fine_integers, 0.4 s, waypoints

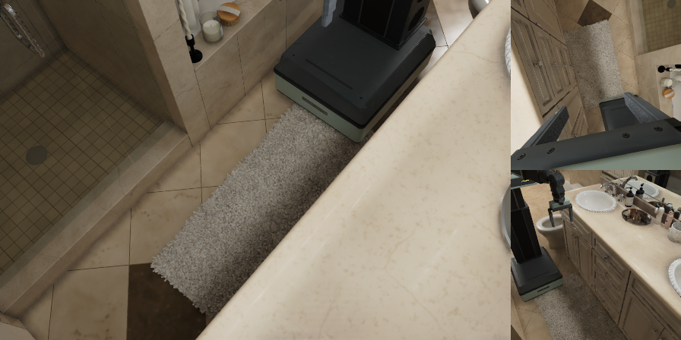R 652 196 791, 0 0 -100, 0 -100 0, 110. Camera 1265 654 1576, -29 -32 -90, -66 75 -6
65168,19578,79083,31415,-3,-1,11000

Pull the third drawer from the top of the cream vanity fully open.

66682,20711,79063,31539,-8,449,11000
